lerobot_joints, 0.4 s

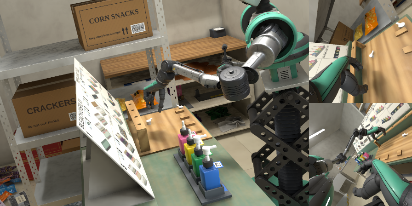R joints -27 12 -2 139 95 -79 14, 197 -5 183, -59 80 -1, 81 59 -1, 51, tips 15 14 124, 24 80 126, 6 80 125, -10 40 66, -21 39 60. L joints 63 58 -59 110 56 -61 1, 552 201 130, 20 22 -96, -74 68 0, 50, tips 15 -14 125, 24 -79 125, 7 -79 125, -10 -40 66, -21 -40 59. Torso joints 256. Base. Camera 200 1676 707, 22 -91 -34, -97 -17 -17
{"right_j1.pos": -27.3, "right_j2.pos": 11.7, "right_j3.pos": -2.2, "right_j4.pos": 138.9, "right_j5.pos": 95.1, "right_j6.pos": -79.5, "right_j7.pos": 14.4, "right_grip.pos": 53, "right_thumb_x.pos": 15.1, "right_thumb_y.pos": 13.8, "right_thumb_z.pos": 124.5, "right_index_x.pos": 23.7, "right_index_y.pos": 79.8, "right_index_z.pos": 125.6, "right_middle_x.pos": 6.4, "right_middle_y.pos": 80.0, "right_middle_z.pos": 125.4, "right_ring_x.pos": -9.7, "right_ring_y.pos": 39.9, "right_ring_z.pos": 66.1, "right_little_x.pos": -21.5, "right_little_y.pos": 38.9, "right_little_z.pos": 59.6, "left_j1.pos": 62.9, "left_j2.pos": 57.9, "left_j3.pos": -59.4, "left_j4.pos": 109.5, "left_j5.pos": 56.2, "left_j6.pos": -60.5, "left_j7.pos": 1.4, "left_grip.pos": 52, "left_thumb_x.pos": 14.7, "left_thumb_y.pos": -13.9, "left_thumb_z.pos": 124.5, "left_index_x.pos": 24.3, "left_index_y.pos": -78.6, "left_index_z.pos": 124.9, "left_middle_x.pos": 6.6, "left_middle_y.pos": -79.4, "left_middle_z.pos": 124.9, "left_ring_x.pos": -9.8, "left_ring_y.pos": -40.2, "left_ring_z.pos": 65.8, "left_little_x.pos": -21.5, "left_little_y.pos": -39.5, "left_little_z.pos": 59.2, "t1.pos": 255.8, "forward.pos": 0.0, "left.pos": 0.0, "turn_left.pos": 0.0}

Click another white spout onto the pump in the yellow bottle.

{"right_j1.pos": -27.3, "right_j2.pos": 11.6, "right_j3.pos": -2.2, "right_j4.pos": 138.9, "right_j5.pos": 95.1, "right_j6.pos": -79.4, "right_j7.pos": 14.3, "right_grip.pos": 53, "right_thumb_x.pos": 15.4, "right_thumb_y.pos": 13.4, "right_thumb_z.pos": 124.5, "right_index_x.pos": 23.7, "right_index_y.pos": 80.0, "right_index_z.pos": 125.6, "right_middle_x.pos": 5.9, "right_middle_y.pos": 79.4, "right_middle_z.pos": 125.4, "right_ring_x.pos": -9.7, "right_ring_y.pos": 40.0, "right_ring_z.pos": 66.1, "right_little_x.pos": -21.4, "right_little_y.pos": 39.2, "right_little_z.pos": 59.8, "left_j1.pos": 63.2, "left_j2.pos": 35.0, "left_j3.pos": -66.2, "left_j4.pos": 94.9, "left_j5.pos": 32.0, "left_j6.pos": -65.7, "left_j7.pos": 17.4, "left_grip.pos": 52, "left_thumb_x.pos": 14.7, "left_thumb_y.pos": -14.7, "left_thumb_z.pos": 123.6, "left_index_x.pos": 24.3, "left_index_y.pos": -78.4, "left_index_z.pos": 124.9, "left_middle_x.pos": 6.6, "left_middle_y.pos": -79.5, "left_middle_z.pos": 124.8, "left_ring_x.pos": -9.8, "left_ring_y.pos": -40.2, "left_ring_z.pos": 65.9, "left_little_x.pos": -21.3, "left_little_y.pos": -39.5, "left_little_z.pos": 58.8, "t1.pos": 255.9, "forward.pos": 0.0, "left.pos": 0.1, "turn_left.pos": 0.0}
